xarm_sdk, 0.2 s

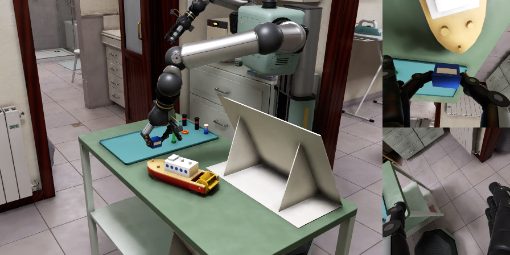R 371 -467 303, 68 4 -73, -15 -97 -20, 126, tips 0 -75 145, 23 74 147, 0 74 147, -23 74 147. L 645 376 111, 14 -35 -93, 93 37 0, 34, tips 0 27 144, 23 -87 141, 0 -25 146, -23 -78 145. Base. Camera 900 1587 654, -28 -88 -37, -95 30 1
right.set_servo_cartesian([371.4, -466.6, 302.7, -165.0, -40.7, -18.9])
right.set_gripper_position(850)
right.move_thumb(0.0, -75.3, 145.1)
right.move_index(23.0, 73.6, 146.7)
right.move_middle(0.0, 73.6, 146.7)
right.move_ring(-23.0, 73.6, 146.7)
left.set_servo_cartesian([644.8, 375.9, 110.8, 179.8, 21.8, 111.5])
left.set_gripper_position(226)
left.move_thumb(0.0, 26.6, 143.9)
left.move_index(23.0, -87.0, 141.4)
left.move_middle(0.0, -24.6, 145.8)
left.move_ring(-23.0, -78.0, 145.2)
base.move(0.0, 0.0, 0.0)

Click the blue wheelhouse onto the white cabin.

right.set_servo_cartesian([371.4, -466.8, 302.7, -165.1, -40.7, -18.9])
left.set_servo_cartesian([625.9, 418.2, 123.5, 179.8, 21.7, 120.5])
left.set_gripper_position(123)
left.move_thumb(0.0, 6.1, 136.9)
left.move_index(23.0, -87.8, 140.8)
left.move_middle(0.0, 7.4, 132.7)
left.move_ring(-23.0, -77.8, 145.3)
base.move(-0.1, 0.0, 0.0)
